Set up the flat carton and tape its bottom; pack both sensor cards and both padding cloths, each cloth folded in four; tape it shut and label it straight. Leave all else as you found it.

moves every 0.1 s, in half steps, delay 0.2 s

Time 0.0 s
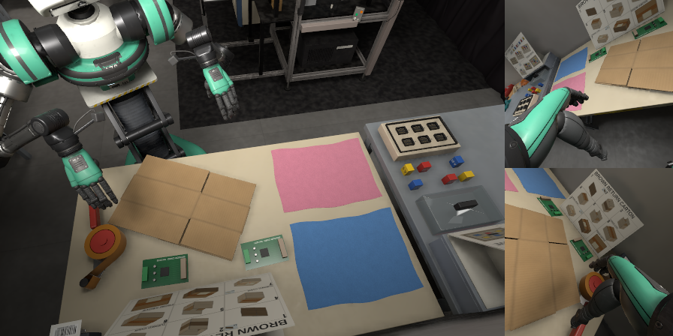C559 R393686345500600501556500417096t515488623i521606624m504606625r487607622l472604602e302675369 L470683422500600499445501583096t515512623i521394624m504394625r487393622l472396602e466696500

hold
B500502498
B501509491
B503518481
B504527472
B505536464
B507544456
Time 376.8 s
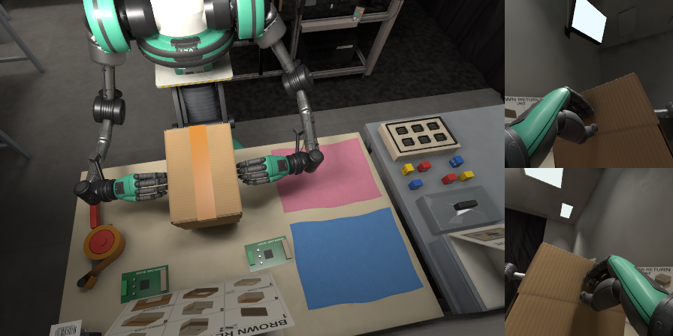C559 R436680349587535535547421461018t515531625i521564626m504564626r488564622l472566609e374689421 L492680358406535505532579552018t515469624i521437625m504437626r488436622l473434609e541681449

hold
R512500505500500500500i501514502 L489500501500500500500
R509500505501502496500 L489500501499498504500
R509500505501504493500 L489498501498496509500i501484503
R510500506502506489500i501515502 L489498504498494511500
R510500506502508486500 L489498504498492514500i501486503
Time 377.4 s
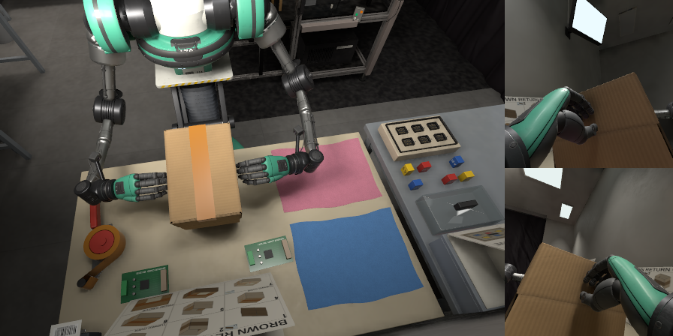C559 R436680349588534535546420461018t515531625i521563626m504564626r488564622l472566609e375689421 L492680358406534504531580552019t515469624i521435625m504437626r488436622l473434609e541681449

R512500508502508486500 L487500502497490516500
R510498506502508486500 L487500502497490516500i501489502
R510500506502508486500i501513501 L487498502498492514500i501490501
R510500506503508484500 L487498502498492514500i500492501
R512500508503508484500i501509501 L487498502497492513500i500494500
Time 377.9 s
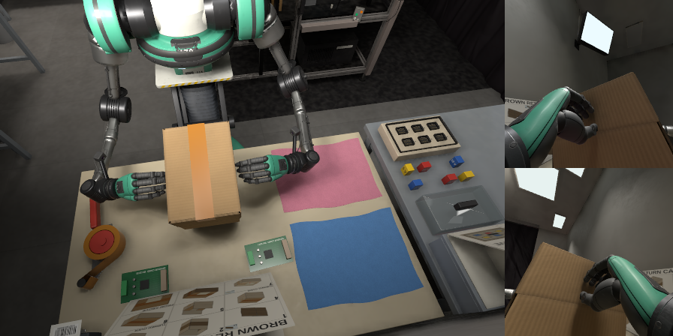C559 R436679349593522528533416456019t515531625i521566626m504564626r488564622l472566609e378692426 L492679358402521496516584552020t515469624i521432627m504437626r488436622l473434609e537685453

R510498506502508486500i500506501 L487498502497490513500i500495500
R510498506502510486500i500503501 L489498504497490516500i500496500
R509498505502508486500i500501501 L490496502497492516500i500497501
R509498505502506489500i500499501 L492498501497494513500i500499501
R509500505502506491500i500498501 L490498499499494510500i500500501
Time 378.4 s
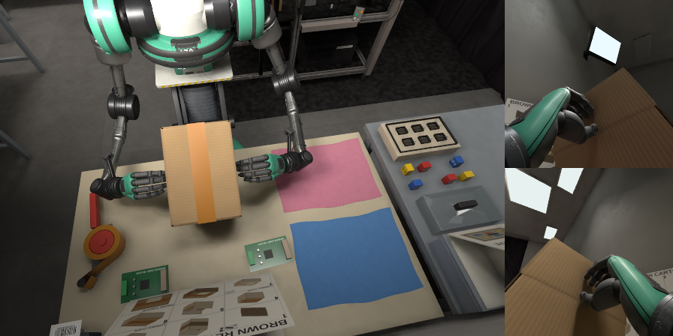C559 R437678350598507521516414452022t515531625i521572626m504564626r488564622l472566609e383694431 L491678359401507487499586551021t515469624i521431626m504437626r488436622l473434609e531689457

R510500504501506493500i500497500 L490500499499494507500
R509498502500502494500i500498500 L492498501499496504500i501499500
R509498502500500497500i500498500 Li501500500
R509498502i500498500 L490500499i500502499
Ri500497499 Li500503499
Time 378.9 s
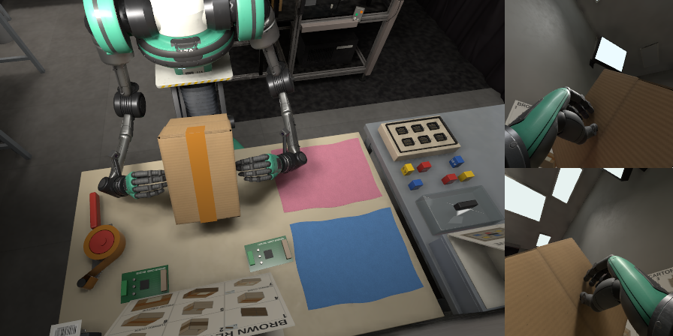C559 R437678350599498515506413450021t515530625i521567627m504564626r488564622l472566609e387695434 L491678359402497482489587549020t515469624i521432627m504437626r488436622l473434609e526692458

Ri500497499 Lt500501501i500504499
Ri500498499
Rt501500500 Li500504500
Lt501499500i499504499
Rt501499500
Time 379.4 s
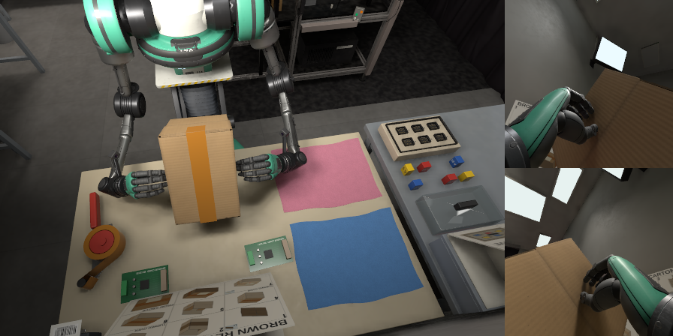C559 R437678350599498515506413450018t514531624i521564626m504564626r488564622l472566609e387695434 L491678359402498482489586549020t514471625i522434626m504437626r488436622l473434609e526692458

hold
hold
Rt501497501 L492498501i500499501
hold
Rt501496502
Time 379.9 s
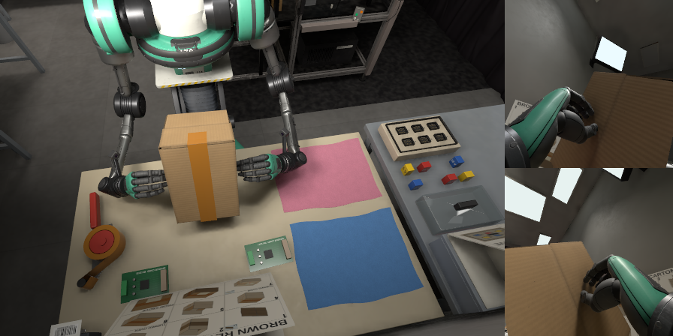C559 R437678350599498516506413450016t515532623i521563625m504564626r488564622l472566609e387695434 L491678359402498482489586549017t515469624i521438625m504437626r488436622l473434609e527691458

Li501498500
Rt500498501 Li501498500
Lt499502500i501498500
R510500504500500500500 Lt499503500
L492498501500502500500
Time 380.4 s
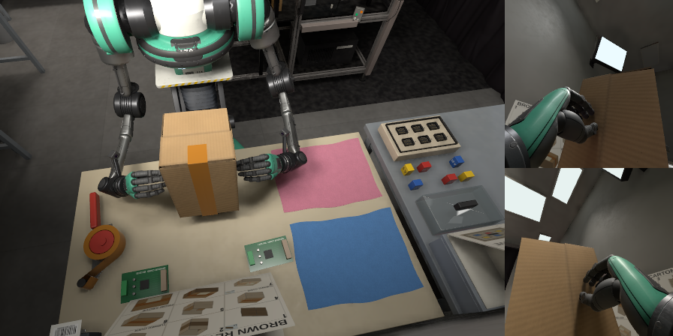C559 R437678350599498516506413450019t516530625i521563625m504564626r488564622l472566609e387695434 L491678359402498482489586549016t516468624i521437625m504437626r488436622l473434609e527691458

R509498502500498503500 L492498501500502497500
L490500499501502496500t499503501
R509498502499498502500 L490500499501502496500i500499501
R509498502499498502500t501501500 L490500499500504497500t499504502
R509498502499498502500t501502499 L492498501500502497500t499503501
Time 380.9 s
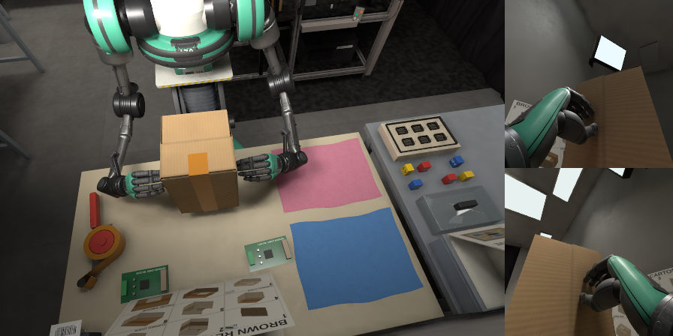C559 R437678350599500516508414450021t515528625i521563625m504564625r488564622l472566609e386695433 L491677359402499483491586550017t515469624i521437625m504437625r488436622l473434609e527691458

Rt501503499 L490500499500502497500t499503501i500497501
R510498504500500500500 Li500496501
Rt501504499 Li500495501
Lt499501500i500494501m500499500
Rt500504499m499500500
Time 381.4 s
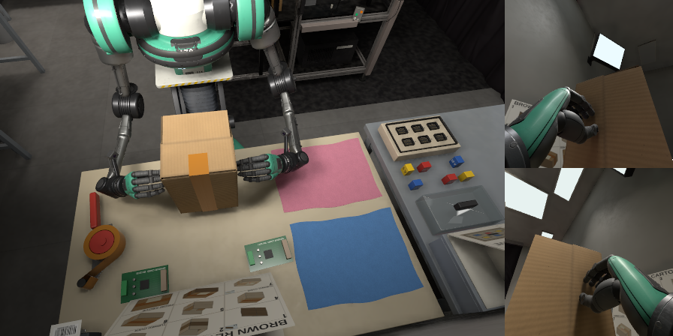C559 R437678350598501517510413451020t515528625i521563625m504563625r488564622l472566609e386695433 L491677358401501484493587550018t515471625i521439625m504437625r488436622l473434609e528691457

Li500493502
Rt500502500 Lt499501500i500493502
Rt500504499i500499500 Li500492502
Rt500508498i500497499m501499500 Lt500501500
R509500502500498503500i500496499 Li500492502
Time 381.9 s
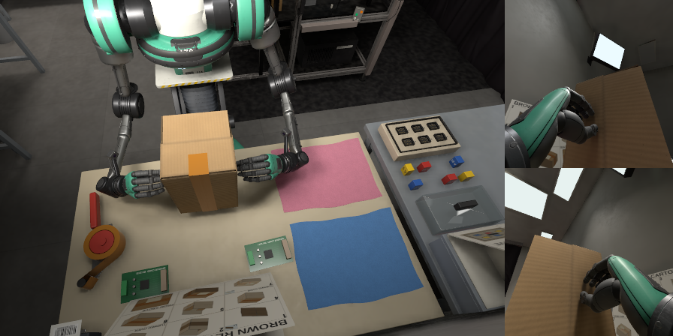C559 R438677350599501517509413451016t515531624i521562625m503563625r488564622l472566609e386695433 L491678359401501484493587550018t514471625i521439625m504436625r488436622l473434609e528691457

R510502501506498502500t500496501i500503501m500502501 L490498499506500500500t500501500
R511502499510498504500i500506502m500504502 L491500498511500502500
R499498502497500500500i500508503m500506503 L499500502497500500500t501501500
Ri500508503
R502498501i500506502m500504502 Lt501500500i501496501
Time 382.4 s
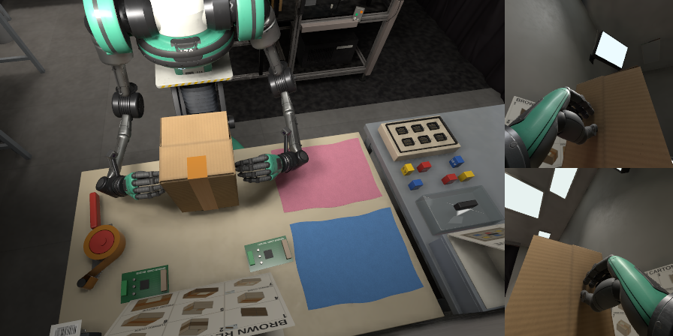C559 R438678350598502518511416447013t515532624i521559624m504561624r488564622l472566609e385695433 L491678358401501484493584553019t514470624i520436625m504436625r488436622l473434609e528691458

Lt500499500i501498501
Li501499500
L497498500
Ri501502500m500501500 Li501500500
Li500499500
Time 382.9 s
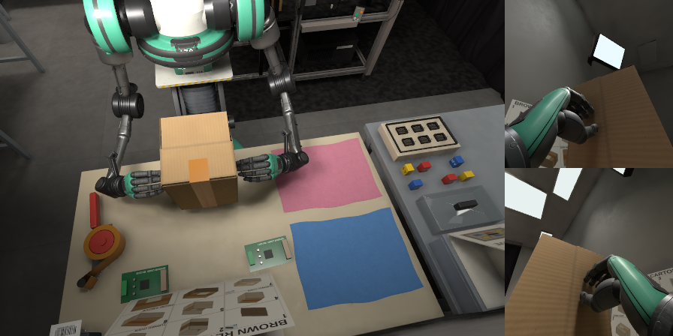C559 R437678350599501517510414451020t515530624i521565626m504565626r488564622l472566609e385695433 L491678359401501484493586550020t515470624i521434626m504436625r488436622l473434609e528691457

Ri501501499 L497500500i500500501
Rm499500500 Li499500500
Ri500500499
hold
Ri499499500m500501500
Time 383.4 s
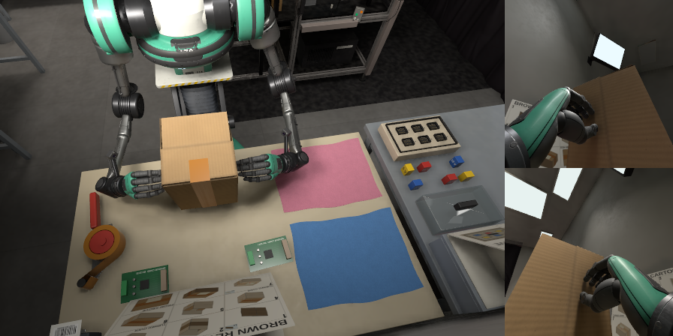C559 R437678350599502517510414451020t515530624i522566625m504564625r488564622l472566609e386695433 L491678359401501484493586550019t515470624i521437626m504436625r488436622l473434609e528691457

R504498501i499498500 L496500499
R507498501 L493498499
R509500502501500498500i500499501 L490498499
R510500504 L490500499501502498500
Li501497501
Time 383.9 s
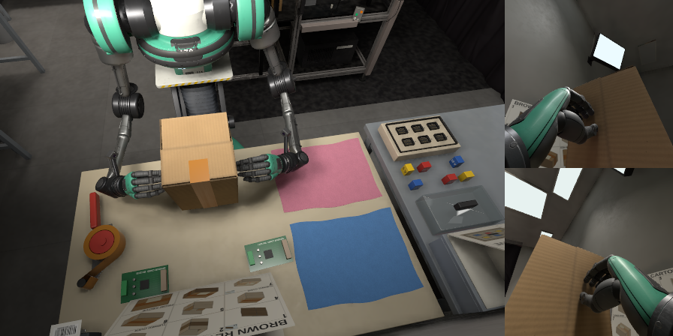C559 R438677350599502517510414450019t515529624i521563625m504563625r488564622l472566609e386695433 L491677358401501484493586550018t515470624i521438625m504436625r488436622l473434609e528691457

R512500505498500499500t500502501m501501501 Li501496501
Ri501502501 L489500501
R511500502500500500500t500502500i501503501
Rt500502500 Li500496502
Li500495502
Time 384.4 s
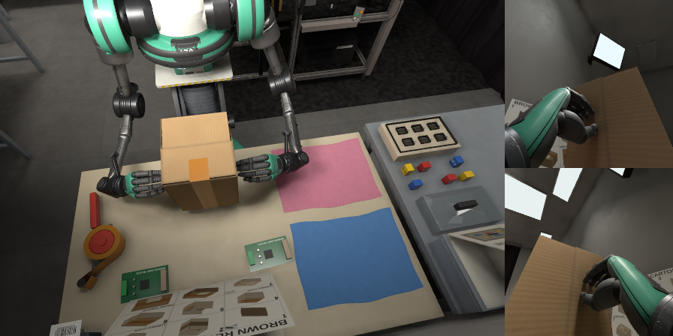C559 R438678350599500517509414450018t515530625i521562625m504564626r488564622l472566609e386695433 L491677358401501485493586550018t515470624i521438625m504436625r488436622l473434609e528691457

Ri500503500
Rt500502499m500499500 L487502499500500497500
R510498504i500504500
Ri500503501m499499500 L489500501i500495501
Ri500503501 L489500501
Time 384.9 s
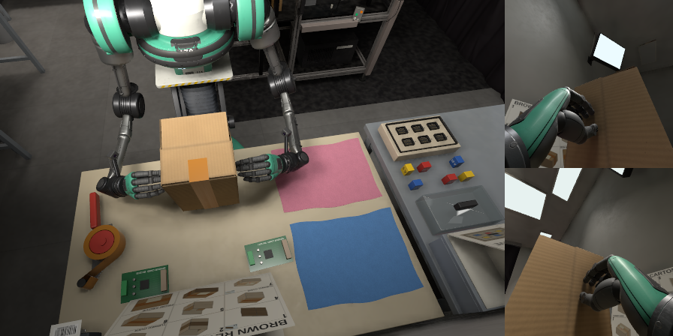C559 R438678350599501517509414450019t515529625i521563625m504564625r488564622l472566609e386695433 L491677358401501484493586550019t515470624i521437626m504436625r488436622l473434609e528691457

Ri500503501
R510500504
Ri500503501
R510500504500500500500
R510500504504500501500 L490500499503502500500
R511500502509500502500 L490502496510502501500
R514500499516500503500m501500501 L491502495517500502500
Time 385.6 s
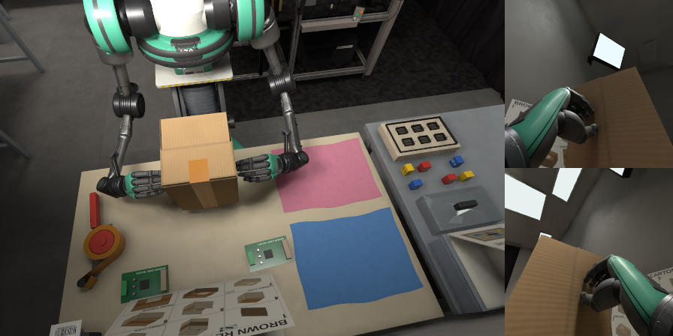C559 R437677350599500516508414450018t515530624i521563625m504563625r488564622l472566609e386695433 L491677358401502484493586550019t515470624i521437625m504436625r488436622l473434609e528691457

R514502496522500506500 L491502495523500501500
R514504496524498505500 L490504494524500503500
R514504496526498504500m500501500 L491506492526500504500
R514504496527500505500 L491506492527500502500i500494502
R514504496527500505500 L491506492527502502500
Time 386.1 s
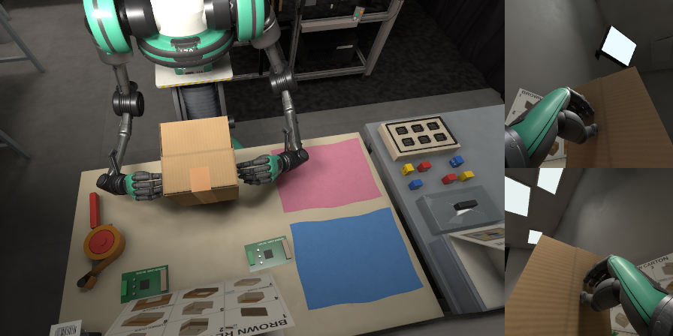C559 R438678348599500516510422438017t515531624i521563625m504562625r488564622l472566609e385696436 L491678357401501485491578563019t515470624i521437625m504436625r488436622l473434609e530690460

R514504496526500507500 L491504492527502502500
R514506496526498507500m500502501 L491506492527500502500
R514508496527498505500i500504502 L490508494526500504500
R514510496527498505500 L491510492526500504500
R514510496526500507500t500499500 L491508492527502502500
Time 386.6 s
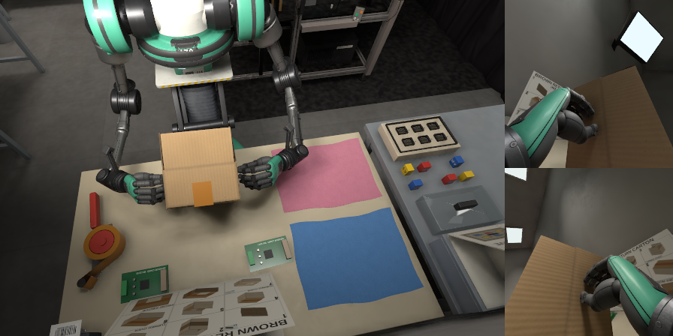C559 R439679346599500516513440421017t515531624i521563625m504563625r488564622l472566609e382696438 L492679355401501485488560579019t515470624i521437626m504436625r488436622l473434609e533689463

R514510496526500507500 L491510492527502502500
R514510496524498505500 L491510495526502504500i501494501
R515512498527498505500i501504500 L491512495526502504500
R514514496526498507500 L491514492527502502500
R514518496526498507500 L491516492527500502500
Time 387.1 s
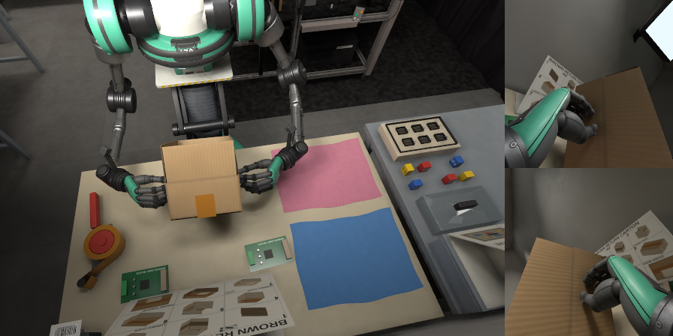C559 R439682344599500516514460409018t515531624i521563626m504565626r488564622l472566609e377696440 L492682353401500485486539591019t515470624i521437626m504436625r488436622l473434609e538687464

R514520496527498505500m500500501 L492520493526500504500
R514522496527498505500 L492522493526502504500
R514522496527498505500 L491522492526502504500i500496501
R514524496526498504500m499499501 L491524492526500504500
R515526498526498504500 L491526492526500504500
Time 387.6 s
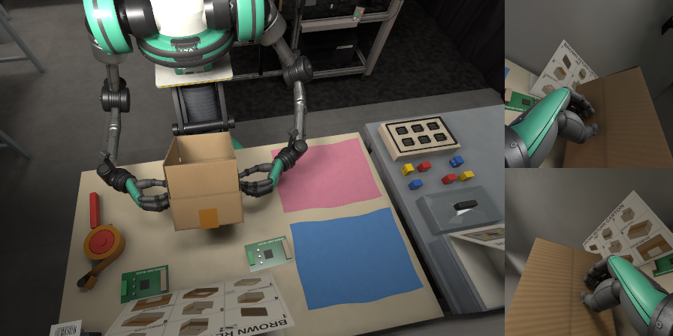C559 R440686342599500516515484403018t515531624i521564625m504564625r488564622l472566609e372694439 L493687351401500485485517598018t515469624i521436625m504436625r488436622l473434609e543683464

R514528499527496505500i500503501 L492528493527500502500t500501501
R514530499527496505500m500500501 L491530492529502504500
R515530498527498505500 L491530492527500505500t500502501i500497501
R515532498527498505500i500503501 L492530491526500504500
R515534498526498504500m501500501 L492532491526500504500
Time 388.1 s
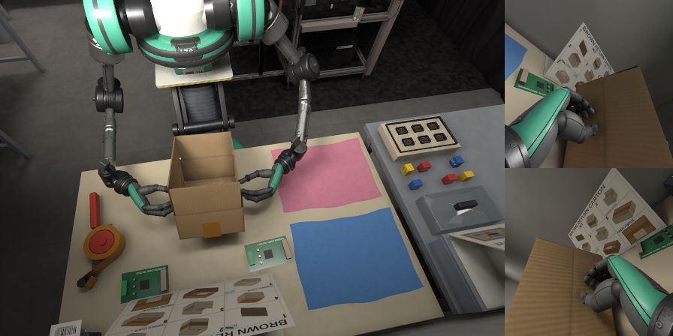C559 R441693340599500516516507402018t515530624i521564625m503563625r488564622l472566609e368693437 L493694349401500485485492599019t515469625i521435626m504436625r488436622l473434609e548679462

R515534498526498504500 L492532491526500504500t501501500
R515534498527496505500i499502501 L491534492527500505500i500498501
R514532499523496504500 L490532496521500503500
R513532503i500501500 L489532498513500501500
R513528506506498500500 L487526499
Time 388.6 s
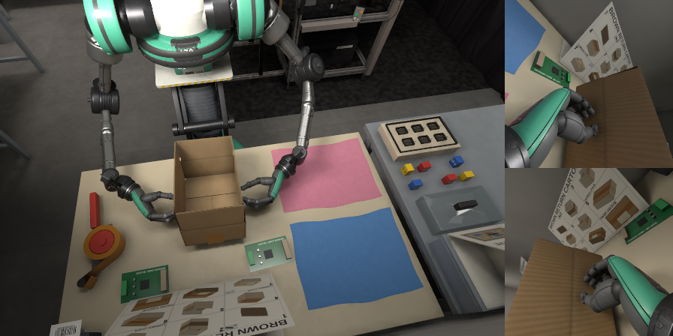C559 R442702337599501516515531406019t515530624i521565626m504563625r488564622l472566609e365691433 L494703346401499485486469594020t514471625i521436626m504436625r488436622l473434609e550676458

R512520508i500500499 L487520499i501497500
R513510506i500499500 L487510499500502500500t500499499
R513504506i500498500
L489502501t498498499
Ri501497500m499502501 Li500499500m500501500
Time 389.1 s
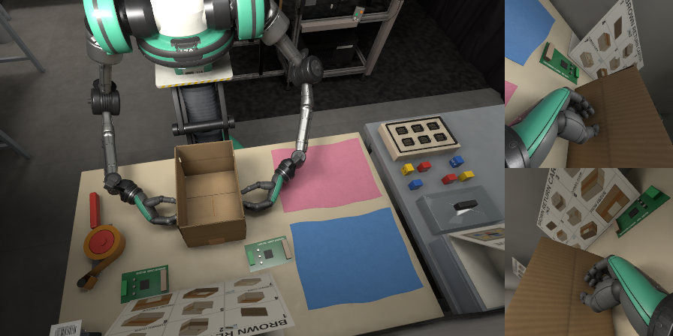C559 R442708337599500516514536408018t515531624i521566625m504562625r488564622l472566609e366691433 L494709346401499485486464592021t517471625i521436625m504436625r488436622l473434609e549677456

R513500506t500500501 Lt498493498i499503499m500502499
Ri501497500m499503501 Lt499487497i499506499m500504499
Ri500497500 Lt500481494i499509497m500504498
Rm500503500
R510500504t501500500i499500500m501501500 L487500502t499510503i500493502m500496501
R509502502m501499500 L487500502m500494503
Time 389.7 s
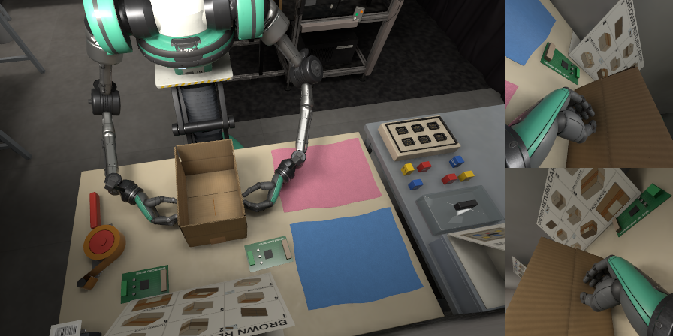C559 R442709337599500516515536408018t514530625i521563626m503564626r488564622l472566609e367691433 L494709346401500484486464592004t516460621i521443623m504440624r488436622l473434609e549677456

Ri500501500m500499500 Li501490504m500493503
R510500504t502499500 Lt499509503i501489504
Rm500499499 Lt499508502i501489503m500495502
R500500500 L500500500500500500500t500508502i500489503
hold
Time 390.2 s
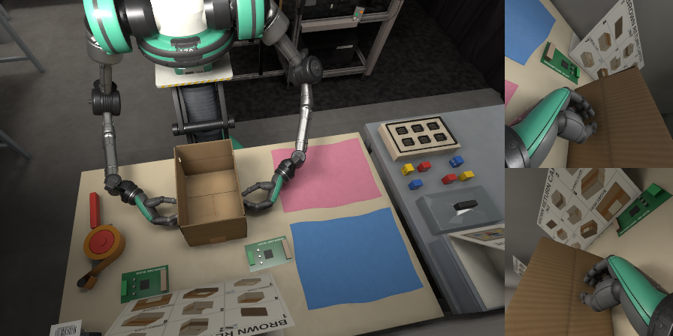C559 R442709337599500517516536408018t514530624i521563626m504564626r488564622l472566609e367691432 L494709346401500484486464592013t515466623i521440624m504437625r488436622l473434609e549677456

Ri500501500 Li500493502m499500500
Rt499500500 Lt500499500i500498501m500502500
Lt500497499i500499500m500503499
Ri500501500 Li500501499
R502502501 L497502500i500502499
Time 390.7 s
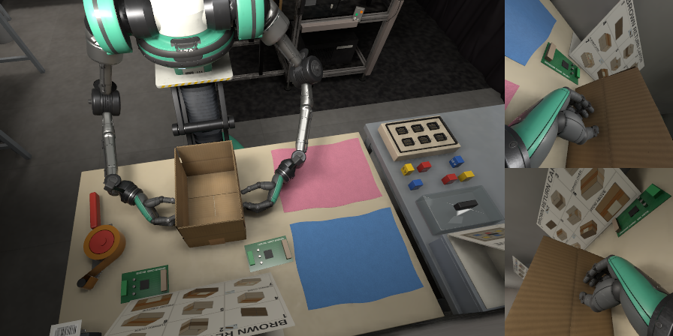C559 R442709337599500517515536408018t516530624i521563625m504563625r488564622l472566609e367691432 L494709346401500484485464592025t515473625i521431627m504435626r488436622l473434609e549677456

R500506500 L500506500i500503499
R497506500 L503506503i499503500
R494504498i500501500 L506504502i499503499
R489500498 L511500502i500503499
R486498498 L514500502
R486498498 L516498503
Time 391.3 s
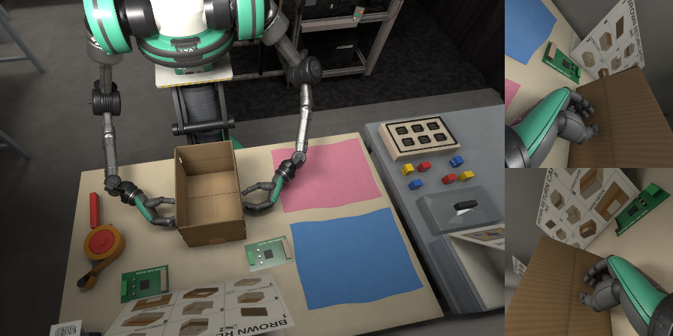C559 R441710337599500517516536408019t515530624i521564625m504563625r488564622l472566609e367691432 L495710346401500484486464592020t515470624i521435626m504437625r488436622l473434609e548677456

R486498498i500499500 L516498503
R487498497 L511498502
R491498498 L509500502
R496498499 L504498501
L503498500
